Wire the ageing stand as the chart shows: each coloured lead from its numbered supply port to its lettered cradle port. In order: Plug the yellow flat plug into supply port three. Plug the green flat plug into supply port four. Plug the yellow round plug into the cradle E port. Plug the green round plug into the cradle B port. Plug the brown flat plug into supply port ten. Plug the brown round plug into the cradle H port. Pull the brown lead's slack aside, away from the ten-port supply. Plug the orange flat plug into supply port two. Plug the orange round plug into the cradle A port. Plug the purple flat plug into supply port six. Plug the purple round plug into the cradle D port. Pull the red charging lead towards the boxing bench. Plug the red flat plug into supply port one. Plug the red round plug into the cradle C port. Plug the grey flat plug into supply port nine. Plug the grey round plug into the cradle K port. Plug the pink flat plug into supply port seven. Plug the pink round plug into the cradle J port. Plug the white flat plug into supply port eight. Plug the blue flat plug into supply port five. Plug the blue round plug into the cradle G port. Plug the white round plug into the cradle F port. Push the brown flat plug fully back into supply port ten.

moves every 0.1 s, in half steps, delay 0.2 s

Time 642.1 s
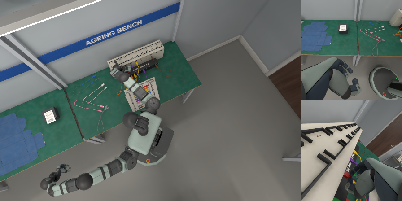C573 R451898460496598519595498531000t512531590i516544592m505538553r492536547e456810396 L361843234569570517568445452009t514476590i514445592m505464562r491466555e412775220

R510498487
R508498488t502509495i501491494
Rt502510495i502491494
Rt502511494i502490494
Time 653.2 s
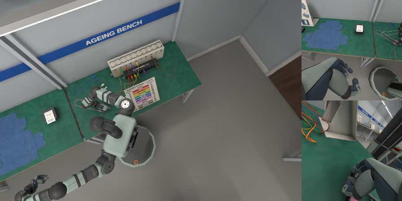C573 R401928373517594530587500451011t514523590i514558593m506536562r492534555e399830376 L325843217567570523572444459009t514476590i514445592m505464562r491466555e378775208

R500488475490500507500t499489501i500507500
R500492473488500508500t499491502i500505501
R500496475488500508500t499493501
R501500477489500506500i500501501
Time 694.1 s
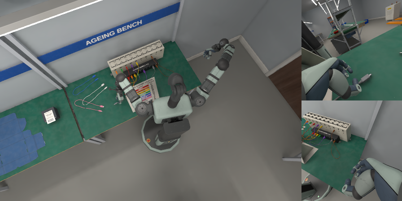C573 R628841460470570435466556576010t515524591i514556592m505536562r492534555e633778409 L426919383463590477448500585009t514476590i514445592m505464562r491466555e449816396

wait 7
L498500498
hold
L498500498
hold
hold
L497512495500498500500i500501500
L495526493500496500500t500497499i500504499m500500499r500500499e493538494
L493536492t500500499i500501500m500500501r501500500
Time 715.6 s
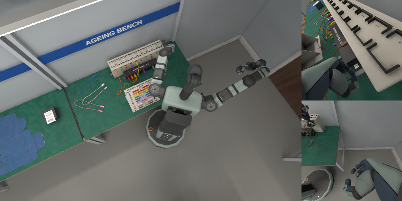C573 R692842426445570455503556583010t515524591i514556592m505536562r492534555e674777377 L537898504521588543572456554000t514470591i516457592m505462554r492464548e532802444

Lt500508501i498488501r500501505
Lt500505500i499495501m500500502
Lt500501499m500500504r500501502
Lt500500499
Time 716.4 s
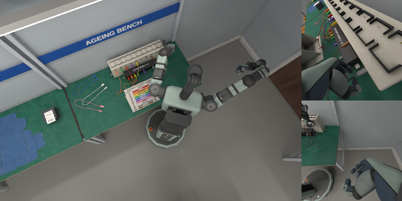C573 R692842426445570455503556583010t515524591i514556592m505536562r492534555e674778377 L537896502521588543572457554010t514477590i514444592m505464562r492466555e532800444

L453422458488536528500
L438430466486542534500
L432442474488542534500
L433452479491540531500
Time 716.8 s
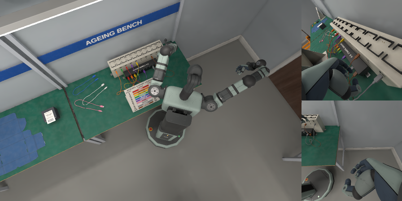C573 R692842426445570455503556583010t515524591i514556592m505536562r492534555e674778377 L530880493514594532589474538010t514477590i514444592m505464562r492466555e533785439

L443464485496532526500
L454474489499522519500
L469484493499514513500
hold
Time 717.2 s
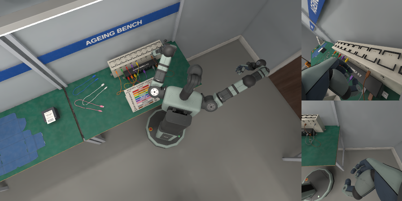C573 R692842426445570455503556583010t515524591i514556592m505536562r492534555e674778377 L517871489501597524599496513010t514477590i514444592m505464562r492466555e537775432

hold
hold
hold
B499501502
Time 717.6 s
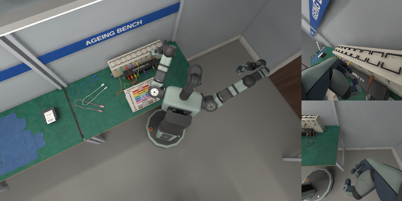C573 R692842426445570455503556583010t515524591i514556592m505536562r492534555e674778377 L514869489498597524600500509010t514477590i514444592m505464562r492466555e537774431

B495508511
B488520527
B481532544
B475540556
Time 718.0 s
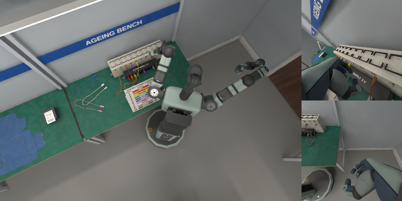C573 R687843430446570453499556583010t515524591i514556592m505536562r492534555e668777380 L506869485496597524599501513010t514477590i514444592m505464562r492466555e529774429

B473544561
B473543559
B477537551
B483527538
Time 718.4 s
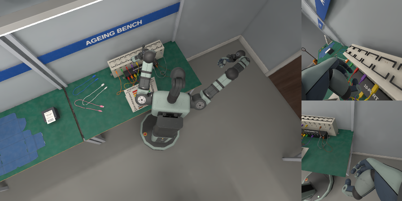C573 R649840442456571445487556582010t515524591i514556592m505536562r492534555e646776389 L463870468494597523596499529010t514477590i514444592m505464562r492466555e502774418

B491514521
hold
hold
hold
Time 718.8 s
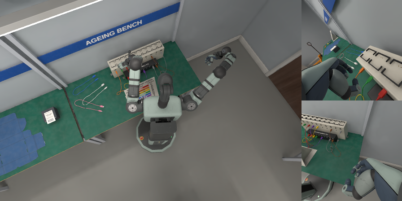C573 R629841445461571441479556580010t515524591i514556592m505536562r492534555e628778394 L441869454491597523593499538010t514477590i514444592m505464562r492466555e481774406

hold
hold
hold
hold
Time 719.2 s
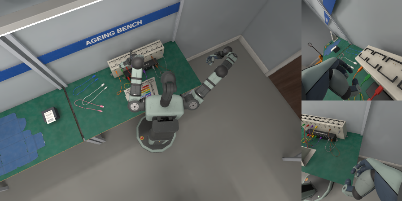C573 R631842446460570441479556580010t515524591i514556592m505536562r492534555e627777394 L443869455491597522593500538010t514477590i514444592m505464562r492466555e481774406

hold
hold
hold
L469500486500504500500
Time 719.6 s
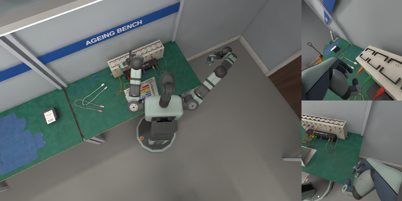C573 R631842446460570441479556580010t515524591i514556592m505536562r492534555e628778394 L443869455491597522593500538010t514477590i514444592m505464562r492466555e481774406

L437500473500508500500
L414502462500514498500
L400506451500522498500
L397510441502536500500
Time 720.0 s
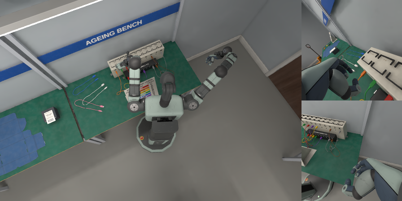C573 R631842446460570441479556580010t515524591i514556592m505536562r492534555e627777394 L434870451492597522594500533010t514477590i514444592m505464562r492466555e477773405

L399512433502548500500
L408516427500556498500
L416520428500562498500
L425522432502564500500
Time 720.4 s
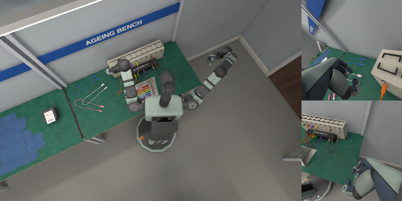C573 R631842446460570441479556580010t515524591i514556592m505536562r492534555e628778394 L412872438500597524600500503010t514477590i514444592m505464562r492466555e460767399

L433522435502562500500e388510420
L439524435502564500500e396522415
L445526435502566500500
L451526435502566500500
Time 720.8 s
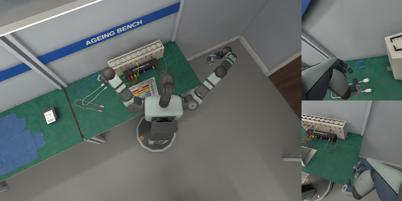C573 R630841446461570441479556580010t515524591i514556592m505536562r492534555e628778394 L396878423511597521591499457010t514477590i514444592m505464562r492466555e435766383

L455530438502566500500
L459534438502566500500
L461538436502566500500
L465544432502566500500
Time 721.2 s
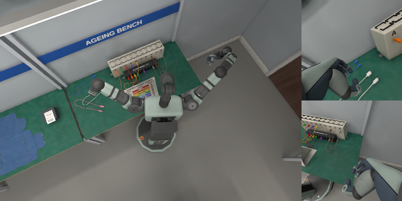C573 R630841446460570441479556580010t515524591i514556592m505536562r492534555e628778394 L385886406521597513554499416010t514477590i514444592m505464562r492466555e414779365

L468550428502566502500
L472562424500564502500
L476574425500560500500
L483580431500546500500
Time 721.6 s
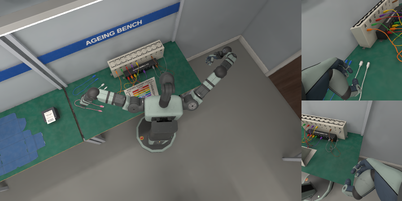C573 R630841446461570441479556580010t515524591i514556592m505536562r492534555e628778394 L379896392524597503512500401010t514477590i514444592m505464562r492466555e406794358

L489582439500530500500
L496568458500516500500
L503550476500510502500
L504526490
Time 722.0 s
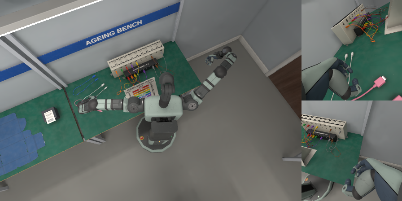C573 R630841446461570441479556580010t515524591i514556592m505536562r492534555e628778394 L375914378524597495481500402010t514477590i514444592m505464562r492466555e401818344

L504508496
L502500498500500500500
hold
hold
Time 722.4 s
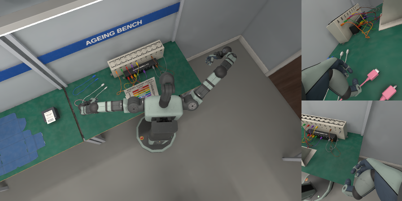C573 R630841446461570441479556580010t515524591i514556592m505536562r492534555e628778395 L376920376524597494477500403010t514477590i514444592m505464562r492466555e402824340

hold
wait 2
L504496500
hold
L502498498
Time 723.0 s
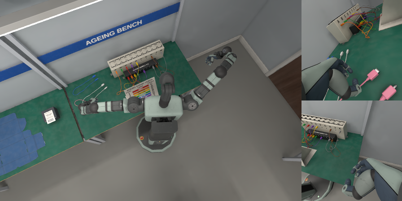C573 R630841446461570441479556580010t515524591i514556592m505536562r492534555e628778395 L376920376524597494478500403010t514477590i514444592m505464562r492466555e402824340

hold
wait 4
L508512492t500499500i500501499
L517526489t501497499i501504498m500500499r500500499
L519536487502498500500t500499500i500501500m500499500r500501500
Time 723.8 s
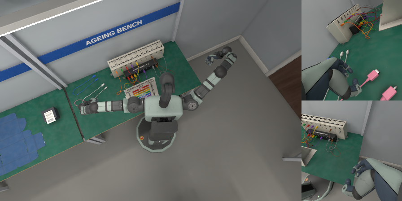C573 R630841446461570441479556580010t515524591i514556592m505536562r492534555e628778395 L376919376524597494477500403010t514477590i514444592m505464562r492466555e402824341

L517540489t500498499i500503499m500500499r500500499
L510536491t500500501i500499501m500500501r500500501
L504526494
L502514498t500501501
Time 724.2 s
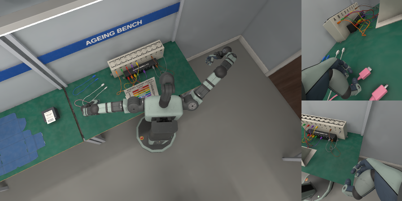C573 R630841446461570441479556580010t515524591i514556592m505536562r492534555e628778395 L380928374524597495478501402007t515475590i515447591m505464561r492466555e403830337

hold
hold
Lt500499500i500502500
Lt500495500i500505500
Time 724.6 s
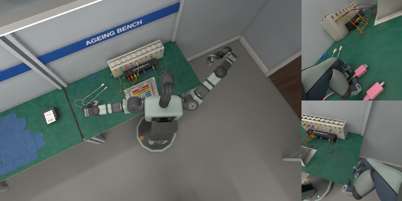C573 R630841446461570441479556580010t515524591i514556592m505536562r492534555e628778395 L381931374524597495478500402008t515475590i515446592m505464562r492466556e403831337

hold
Li501505500
Li501505500
Li501505500
L502500498t499498500i500505500
